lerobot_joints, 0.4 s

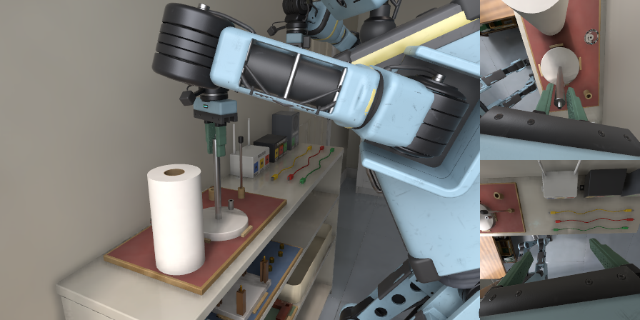R joints 170 77 -105 121 -59 115 -131, 324 -380 365, 0 0 -100, 0 -100 0, 110. L joints 134 22 -99 103 107 -84 135, 448 50 215, 0 0 -100, 82 -57 0, 26. Torso joints 415. Base. Camera 168 808 446, 27 -91 -30, -96 -28 -1
{"right_j1.pos": 169.7, "right_j2.pos": 76.9, "right_j3.pos": -105.0, "right_j4.pos": 120.8, "right_j5.pos": -58.7, "right_j6.pos": 115.2, "right_j7.pos": -130.7, "right_grip.pos": 100, "left_j1.pos": 134.4, "left_j2.pos": 21.5, "left_j3.pos": -99.1, "left_j4.pos": 103.5, "left_j5.pos": 106.7, "left_j6.pos": -84.1, "left_j7.pos": 135.2, "left_grip.pos": 24, "t1.pos": 415.4, "forward.pos": 0.0, "left.pos": 0.0, "turn_left.pos": 0.0}

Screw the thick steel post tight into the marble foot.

{"right_j1.pos": 169.8, "right_j2.pos": 76.9, "right_j3.pos": -105.0, "right_j4.pos": 120.7, "right_j5.pos": -58.6, "right_j6.pos": 115.3, "right_j7.pos": -130.6, "right_grip.pos": 100, "left_j1.pos": 132.9, "left_j2.pos": 21.9, "left_j3.pos": -97.2, "left_j4.pos": 103.4, "left_j5.pos": 105.8, "left_j6.pos": -85.6, "left_j7.pos": 117.3, "left_grip.pos": 0, "t1.pos": 414.7, "forward.pos": 0.0, "left.pos": 0.1, "turn_left.pos": 0.0}
